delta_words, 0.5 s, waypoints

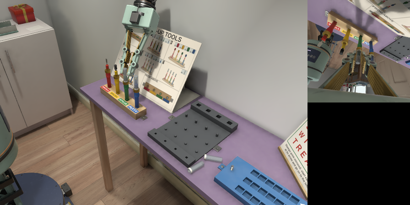R -99 476 860, -26 78 -57, 91 0 -41, 16. Camera 637, 1 59 80, 100 -1 0

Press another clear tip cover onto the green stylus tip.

R down 4 tipaway 0 open 11
